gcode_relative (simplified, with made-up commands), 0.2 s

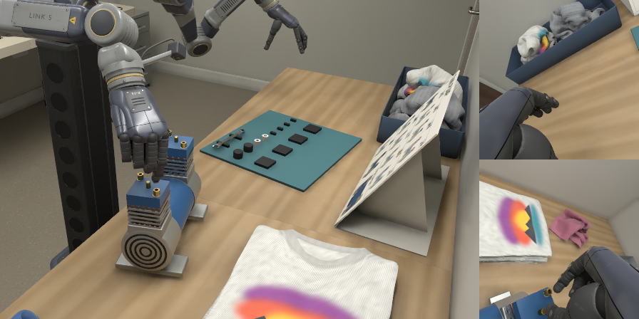R 465 -491 1015, 0 -1 -100, 81 -58 0, 6, tips 15 31 124, 15 62 125, 7 43 73, -10 41 65, -21 39 59. L 374 447 975, 0 0 -100, -97 -26 0, 96, tips 15 12 123, 21 -106 124, 4 -106 125, -13 -107 122, -28 -104 102. Base. Camera 857 -1070 1425, -33 81 -49, 91 40 5

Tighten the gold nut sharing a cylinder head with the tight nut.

T1 G91 G1 X-3.6 Y1.7 Z1.5 A0.0 B0.0 C7.8 S6.0
T1 M100 (middle) -0.5 0.4 0.9
T1 M100 (ring) 0.0 -1.0 0.5
